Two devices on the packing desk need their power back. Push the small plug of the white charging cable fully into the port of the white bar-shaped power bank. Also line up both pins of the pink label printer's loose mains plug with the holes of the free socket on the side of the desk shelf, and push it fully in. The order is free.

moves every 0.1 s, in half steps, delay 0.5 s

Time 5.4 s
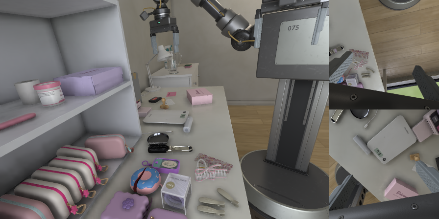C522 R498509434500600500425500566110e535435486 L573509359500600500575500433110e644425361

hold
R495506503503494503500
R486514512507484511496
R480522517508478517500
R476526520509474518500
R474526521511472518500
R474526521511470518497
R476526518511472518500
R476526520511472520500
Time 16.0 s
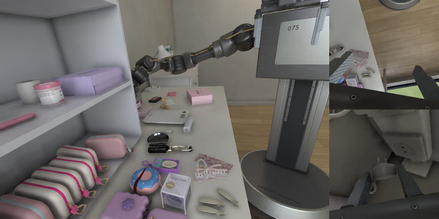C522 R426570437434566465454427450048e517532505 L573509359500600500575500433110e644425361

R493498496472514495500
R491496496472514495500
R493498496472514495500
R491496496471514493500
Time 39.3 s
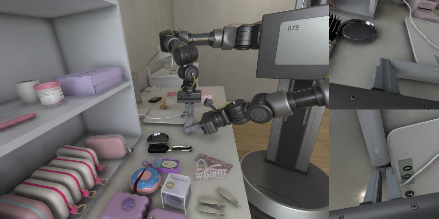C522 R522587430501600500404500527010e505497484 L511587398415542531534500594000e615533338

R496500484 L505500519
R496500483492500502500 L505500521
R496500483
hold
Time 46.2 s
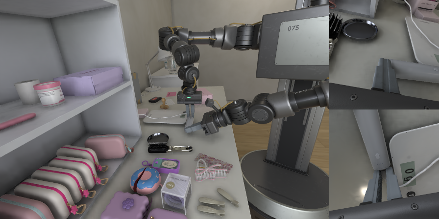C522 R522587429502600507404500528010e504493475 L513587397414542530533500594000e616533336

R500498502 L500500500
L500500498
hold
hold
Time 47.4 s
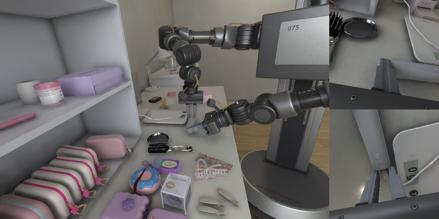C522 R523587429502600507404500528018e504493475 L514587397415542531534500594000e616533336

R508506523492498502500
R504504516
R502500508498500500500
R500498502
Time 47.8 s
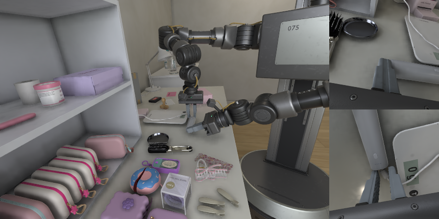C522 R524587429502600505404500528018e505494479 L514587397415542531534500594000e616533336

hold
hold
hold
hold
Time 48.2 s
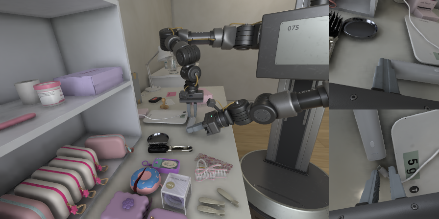C522 R525588433501600501404500527018e505495484 L514587397415542531534500594000e616533336

hold
R501492494
R500486490500496500500
R500486490500478500500
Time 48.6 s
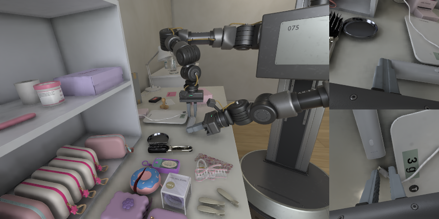C522 R525588433500600500404500527018e505495485 L514587397415542531534500594000e616533336

R501494496500454500500
R500500500500426500500e500494498
R500500502500406500500
R500500500500394500500
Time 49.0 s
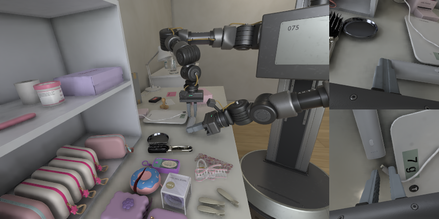C522 R525587433500600500404500527018e505494484 L513587397415542531534500594000e616533336

R502500500500388500500
R500500500500386500500e500498500
R500498500500382498500
R500498500500382498500
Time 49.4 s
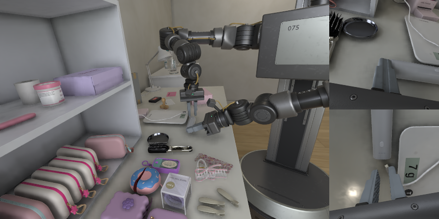C522 R525586432500600500400500491018e505493483 L513587397415542531534500594000e616533336

R500500500500384500500e500498500
R500500500500384500500
R500500500500384500500
R502500500500382500500
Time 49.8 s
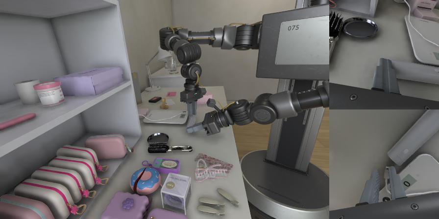C522 R525586432500600500435500424018e505493483 L514587397415542531534500594000e616533336

R500500500500384500500e500498498
R500498500500382498500
R500498500500384498500
R500500500500384500500e499498504
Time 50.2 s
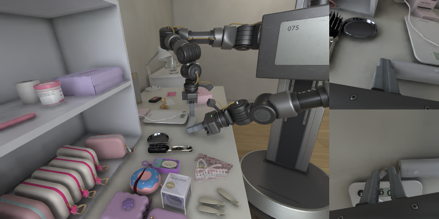C522 R525586432500600500509500400018e505494483 L514587397415542531534500594000e616533335

R500500500500386500500
R502500500500392500500
R502500500500404500500
R500500500500424500500e500498500
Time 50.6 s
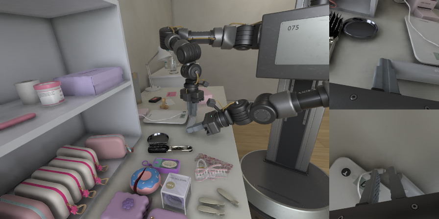C522 R525586432500600500578500438018e505494484 L514587397415542531534500594000e616533336

R500500500500446500500
R500500500500470500500
hold
hold
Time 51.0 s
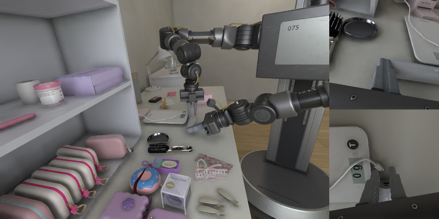C522 R525586432500600500600500509018e505494483 L514587397415542531534500594000e616533336

hold
R500500500500486500503
R498500499500472500500
R496502499500466500500
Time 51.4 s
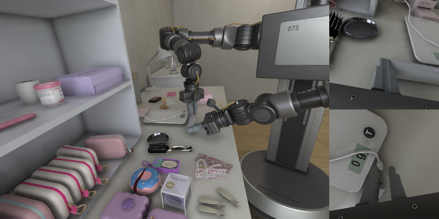C522 R525586432500600500591500541018e505494483 L514587397415542531534500594000e616533335

R496504501500466500500
R498506500500466500500
R500508500500470500500
R500514500500482500500e499498494
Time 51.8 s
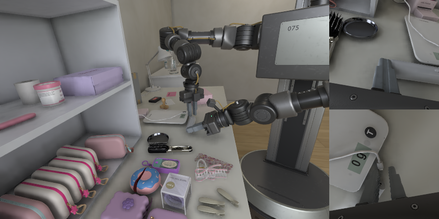C522 R525586432500600500589500546020e505494484 L514587397415542531534500594000e616533335

R500518500e499502494
R500516500
R502514500
R500508500
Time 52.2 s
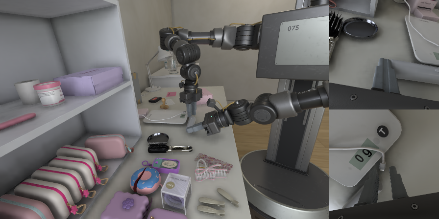C522 R524587432500600500575500566021e505495484 L514587397415542531534500594000e616533335

hold
R500500500
R500498500500500500479
hold
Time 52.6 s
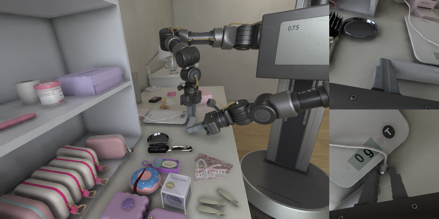C522 R524590432500600500572500570021e505496483 L514587397415542531534500594000e616533335

hold
hold
hold
hold
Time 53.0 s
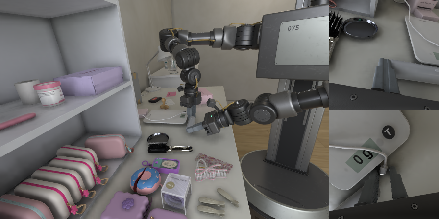C522 R524591432500600500572500570018e505496483 L514587397415542531534500594000e616533335

R506500501500490500500
R511498502500480500500
R517498504500470500500
R522498507500464498500
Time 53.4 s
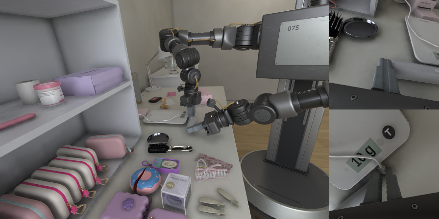C522 R524591432500600500572500570009e505496483 L514587397415542531534500594000e616533335

R527498510500460498500
R529498509500460500500
R527500510500462500500
R521502509502466500500
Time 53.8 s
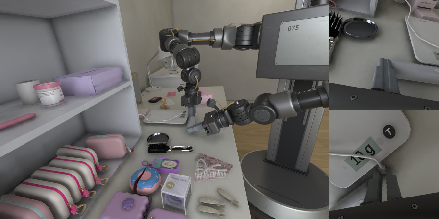C522 R525591432500600500565500576009e505496483 L514587397415542531534500594000e616533335

R514502507502474500500
R509502502500484500500
hold
R502500500500498500500
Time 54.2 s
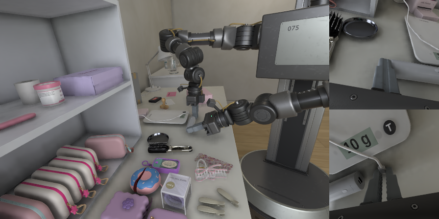C522 R530591434500600500543500590009e505497482 L514587397415542531534500594000e616533335

R500500500
hold
hold
R500500500500500500510
